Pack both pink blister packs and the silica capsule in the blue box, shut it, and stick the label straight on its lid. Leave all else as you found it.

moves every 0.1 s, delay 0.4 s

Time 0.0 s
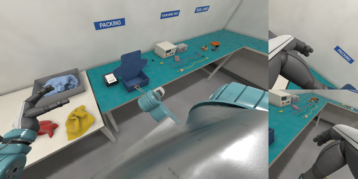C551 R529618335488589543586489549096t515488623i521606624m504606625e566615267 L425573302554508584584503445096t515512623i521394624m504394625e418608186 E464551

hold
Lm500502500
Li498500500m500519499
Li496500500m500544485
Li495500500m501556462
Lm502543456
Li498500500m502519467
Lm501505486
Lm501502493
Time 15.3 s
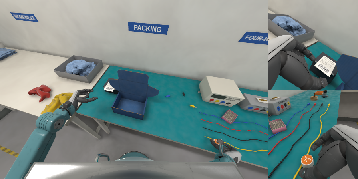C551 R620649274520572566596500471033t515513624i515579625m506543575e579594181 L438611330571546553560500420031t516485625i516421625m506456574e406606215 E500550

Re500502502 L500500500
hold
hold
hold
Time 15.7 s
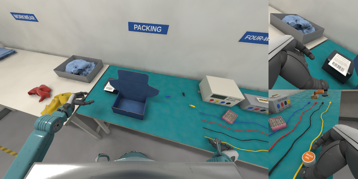C551 R621653275520572566596500471033t515513624i515580625m506543574e579596183 L430619330565553555565500424039t515491624i516416625m506457575e405606213 E500550

hold
Rt500506500i500494500
Rt500511500i500489500
Rt500512500i500488500
Rt500511500i500488500
Rt500500499i500498500
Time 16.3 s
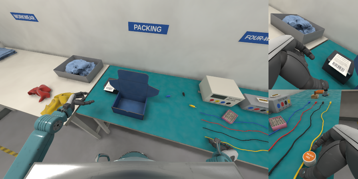C551 R621653276520572566596500471033t515513624i515580625m506543574e579596183 L430619330565553555565500424039t515491624i516416625m506457575e405606213 E500550

Rt500504499i501495499m500500499
Rt500508498i501491498m500500497
Rt501510498i501490497
R500498500t501510498i501491498m500500497
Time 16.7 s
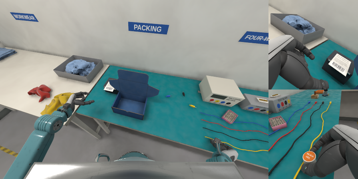C551 R621653276520572566596500471018t515524624i515570625m506543574e579596183 L430619330565553555565500424039t515491624i516416625m506457575e405606213 E500550

R500493500t501510498i501491498m500500497
R498486501m500500497
R495479503500499500500m500500497e505494496
R488475507500496500500e506493496
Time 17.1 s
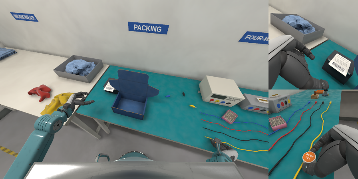C551 R621653276520572566596500471014t515526624i516566625m506543572e579596183 L430619330565553555565500424039t515491624i516416625m506457575e405606213 E500550

R478476514500492500500m500500497e505496499
R466479522500488500500e504502503
R457483528500485500500m500500497e503507508
R451486532501483500500e503511513
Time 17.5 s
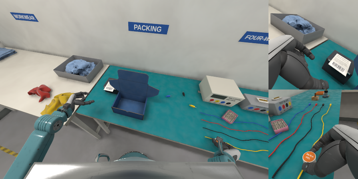C551 R619647276520572567596500472013t515526624i515566625m506543568e580594182 L430619330565553555565500424039t515491624i516416625m506457575e405606213 E500550

R449488533501482500500e503513517
R449488533500482500500m500501499e503516521
R449488533500482500500e502517525
R449488534500482500500e500519529
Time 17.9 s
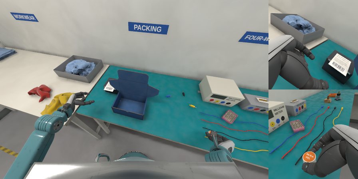C551 R606638285509572569599500487013t515526624i515566625m506544565e581595183 L430619330565553555565500424039t515491624i516416625m506457575e405606213 E500550

R449488534500482501500e499519533
R448488534500482501500e497519536
R448487534500481500500e495518539
R448488533500481500500e493517541
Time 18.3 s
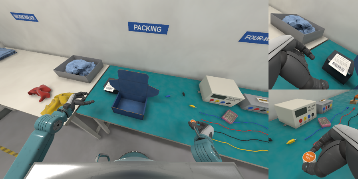C551 R583633299491572569599499513014t515526624i515566625m506544563e582602192 L430619330565553555565500424039t515491624i516416625m506457575e405606213 E500550

R448488533500481501500e491514543
R447490530500480501500e492511542
R445493526500479501500e494507540
R443497521500477501500e496504537
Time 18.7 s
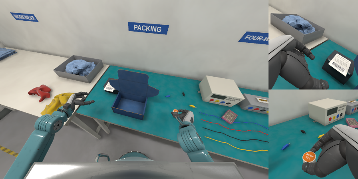C551 R560628313474572564592499539014t515526624i515566625m506544563e580610207 L430619330565553555565500424039t515491624i516416625m506457575e405606213 E500550

R441500517500474501500e498501535
R440503514500472501500e498500535
R439504512500472501500e497498538
R438504512500472500500e495496542
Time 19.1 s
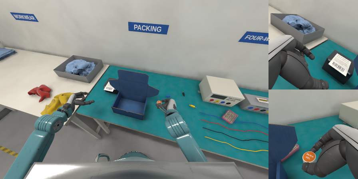C551 R537624325456572554577500563014t515526624i515566625m506544563e576615225 L430619330565553555565500424039t515491624i516416625m506457575e405606213 E500550

R438503512500472500500e492492545
R441503512500473501500e494487549
R446503511499476501500e496483551
R457503509499481501500e493484541
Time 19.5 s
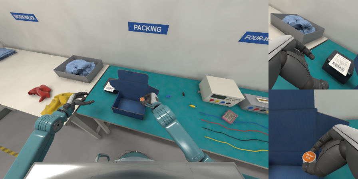C551 R510624330439572533547500588014t515526624i515566625m506544563e574615241 L430619330565553555565500424039t515491624i516416625m506457575e405606213 E500550

R469502507499486501500e492488527
R482501504500492501500
R492500501500497501500
hold
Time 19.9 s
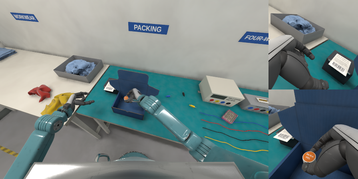C551 R487626334432573511515499599014t515526624i515566625m506544563e571610262 L430619330565553555565500424039t515491624i516416625m506457575e405606213 E500550

hold
hold
R501506500
R501513500
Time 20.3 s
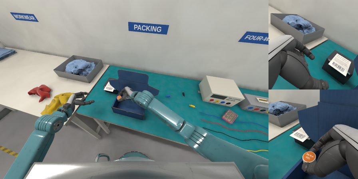C551 R476626335431572498497500600014t515526624i515566625m506544563e568607269 L430619330565553555565500424039t515491624i516416625m506457575e405606213 E500550

R501523500
R500531500
R500538500
R500539500
R500535499
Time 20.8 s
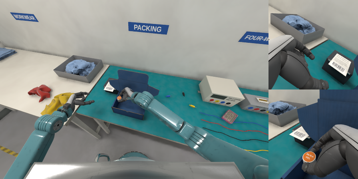C551 R476629335431572498497500600014t515526624i515566625m506544563e568607268 L430619330565553555565500424039t515491624i516416625m506457575e405606213 E500550

R500527500
R501518500
R501510500
hold
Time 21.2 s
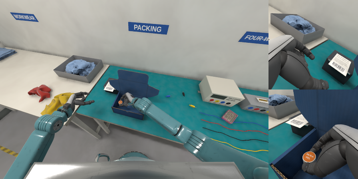C551 R476644336431572498497500600014t515526624i515566625m506544563e566609265 L430619330565553555565500424039t515491624i516416625m506457575e405606213 E500550

hold
hold
R499501500t501505499i501495499
Rt501500500i500499500
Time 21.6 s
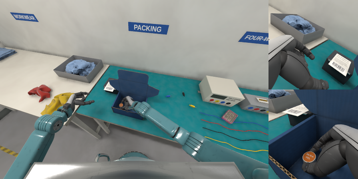C551 R476652336431572498497500600014t515526624i515566625m506544563e564610264 L430619330565553555565500424039t515491624i516416625m506457575e405606213 E500550

R500500500t500499500i500501500
R500498500t500498500i500502500
R500492500t499498500i500502500
R500484500t500497500i500503500e507497505
R500472500t500492500i500509500m500499504e509496507
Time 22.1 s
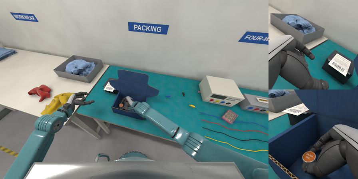C551 R476652336431572498497500600015t516526624i516567625m506544563e564610264 L430619330565553555565500424039t515491624i516416625m506457575e405606213 E500550

R501462500t500487500i500514500m500500506e508496506
R504457497t500483500i500517500m500500506
R511458493500499500500t500485500i500515500m500500506
R522466486m500499505
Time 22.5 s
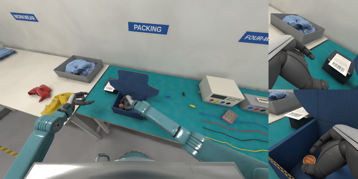C551 R476647335431572498497500600019t515523624i515570625m506544563e565610264 L430619330565553555565500424039t515491624i516416625m506457575e405606213 E500550

R533476479
R543487472500499500500m500500502
R551494467e555492473
R556497467499498500500
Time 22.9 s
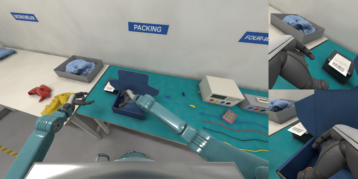C551 R479630333431572498497499600046t515505624i515589626m506544571e570608266 L430619330565553555565500424039t515491624i516416625m506457575e405606213 E500550

R557498469
R558498472500498500500
R559499475
R560501483500498500500
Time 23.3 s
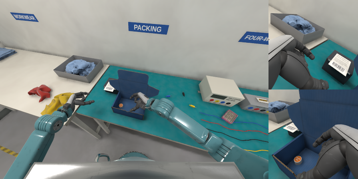C551 R499625321431572498496499600050t515502624i515591626m506543574e588607258 L430619330565553555565500424039t515491624i516416625m506457575e405606213 E500550

R558503492
R551506509499498500500
R541509526499498499500
R530511543500498499500
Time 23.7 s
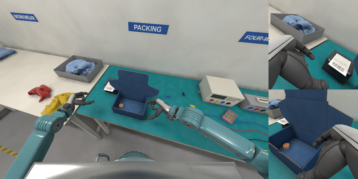C551 R523624310431572496494499600050t515502624i515591626m506543574e613594244 L430619330565553555565500424039t515491624i516416625m506457575e405606213 E500550

R519514553
R508514560500499500500
R501514562500498500500
R495514563
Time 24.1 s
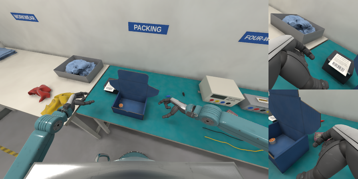C551 R542626314432573494491500600050t515502624i515591626m506543574e627575243 L430619330565553555565500424039t515491624i516416625m506457575e405606213 E500550

R491514562500499499500
R489513557
R490511551
R492509537500500499500
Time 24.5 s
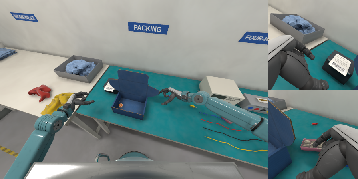C551 R546633342432573492488500599050t515502624i515591626m506543574e620579259 L430619330565553555565500424039t515491624i516416625m506457575e405606213 E500550

R494507524
R497504512
R499502504501500500500
hold
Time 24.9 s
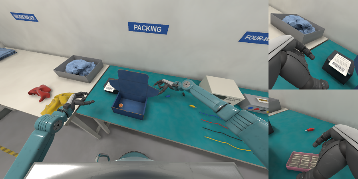C551 R542637365432573491487500599050t515502624i515591626m506543574e602586277 L430619330565553555565500424039t515491624i516416625m506457575e405606213 E500550

R500501499500500500500
hold
R499502499
R498506499
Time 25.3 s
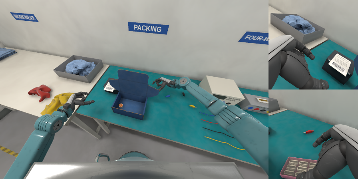C551 R541639369432573491487500599050t515502624i515591626m506543574e595587282 L430619330565553555565500424039t515491624i516416625m506457575e405606213 E500550

R495512499
R491518499
R489522499
R489523499
R491520499
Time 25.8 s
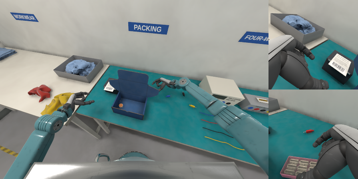C551 R540640369432573491487500599050t515502624i515591626m506543574e594587282 L430619330565553555565500424039t515491624i516416625m506457575e405606213 E500550

R493515499
R496509499500499500500
hold
hold
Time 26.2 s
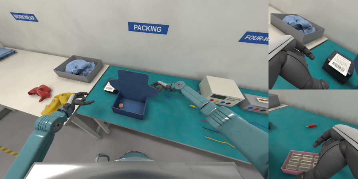C551 R537647369432573491487500599050t515502624i515591626m506543574e587591283 L430619330565553555565500424039t515491624i516416625m506457575e405606213 E500550

hold
Rt500506500i500495500
Rt500512500i500490500
Rt500512500i500489500
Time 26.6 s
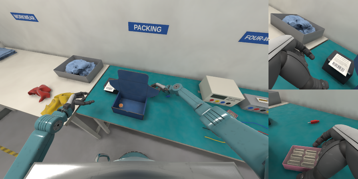C551 R535653368432573490486500599050t515502624i515591626m506543574e583592284 L430619330565553555565500424039t515491624i516416625m506457575e405606213 E500550

Rt500510500i500490500
Rt500503500i500497500
Rt500506500i500494500m500500498
Rt501509499i501491499m500500497
Rt500509499m500500497
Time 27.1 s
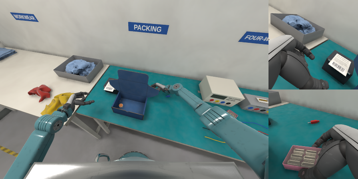C551 R534653368432573490486500599035t515512624i515582626m506543574e583592284 L430619330565553555565500424039t515491624i516416625m506457575e405606213 E500550

R500498500t500511499i501489499m500500497
R500492500t500512499m500500497
R501485498m500500497e518494497
R504477495500501500500m500500497
R508474486
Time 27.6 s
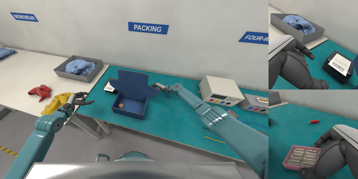C551 R534653368432573490486500599033t516513624i515580626m506544571e583592284 L430619330565553555565500424039t515491624i516416625m506457575e405606213 E500550

R514474474500501500500m500500497
R521478461500502499500
R526482450500502500500t501511499m500500497
R527484444500502500500
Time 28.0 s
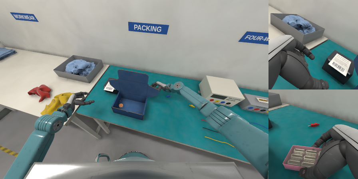C551 R535647367433573491486500599033t515514624i515580626m506544568e590590282 L430619330565553555565500424039t515491624i516416625m506457575e405606213 E500550

R528484442499502500500
R529484443499502500500m500501499
R529485443499502500500
R523486448499503500500
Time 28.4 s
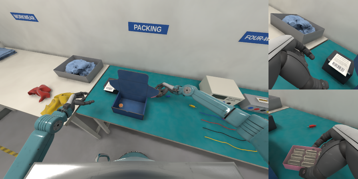C551 R542638355433574493489500599033t515514624i515580626m506544565e611584269 L430619330565553555565500424039t515491624i516416625m506457575e405606213 E500550

R511487457500504500500
R492490472500504499500
R473493488499505499500
R460496502499508498500
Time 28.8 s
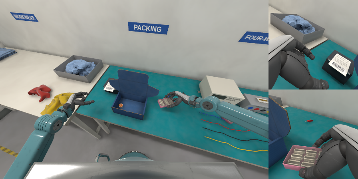C551 R557631328434575495493500600033t515514624i515580626m506544563e628570250 L430619330565553555565500424039t515491624i516416625m506457575e405606213 E500550

R449497512500510497500e469562508
R441496517500510497500
R437496519500510497500
R436497519500510497500
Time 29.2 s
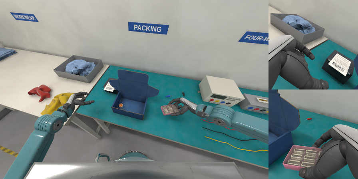C551 R557627315435576498498500600033t515514624i515580626m506545563e632566241 L430619330565553555565500424039t515491624i516416625m506457575e405606213 E500550

R436498518500510497500
R438497517500509497500e428533529
R442497516500509497500e433520527
R451498513500508498500e443511521
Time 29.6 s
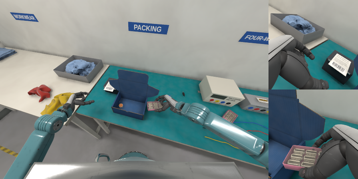C551 R531626322438578508514501599033t515514624i515580626m506545563e614593247 L430619330565553555565500424039t515491624i516416625m506457575e405606213 E500550

R465498509500505499500
R479499506500503499500
R491500503
hold
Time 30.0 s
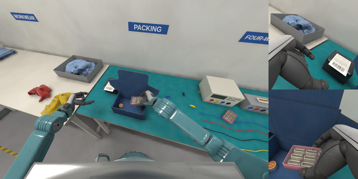C551 R505625329444581516527500596033t515514624i515580626m506545563e584608258 L430619330565553555565500424039t515491624i516416625m506457575e405606213 E500550

hold
hold
hold
R500505499
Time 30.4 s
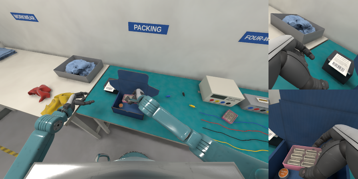C551 R495624332446582519533500594033t515514624i515580626m506545563e571610262 L430619330565553555565500424039t515491624i516416625m506457575e405606213 E500550

R500511499500501500500
R500519500500502500500
R500526500500502500500
R500532500500502500500
R501536499500502500500e499504490
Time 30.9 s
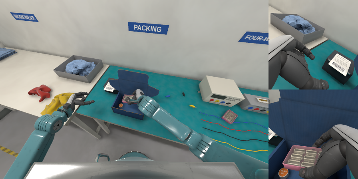C551 R495626332446582519533500594033t515514624i515580626m506545563e572610262 L430619330565553555565500424039t515491624i516416625m506457575e405606213 E500550

R501535499500502500500e499503491
R501531499500502500500e498503492
R500523500e497502495
R500517500
